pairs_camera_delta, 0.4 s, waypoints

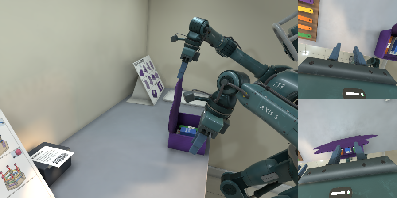R 141 -108 865, -28 87 40, 29 -32 90, 40. L 135 135 573, -35 83 42, 33 -31 89, 40. Base. Camera 480, 5 -94 -35

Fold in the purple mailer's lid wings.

R: position x=+28 y=+22 z=-1 rotation rx=+0.1 ry=+0.2 rz=-0.3 grip=+1 | L: position x=-1 y=+1 z=+0 rotation rx=+0.0 ry=+0.0 rz=-0.1 | base forward=+0 left=+0 turn_left=+0.0
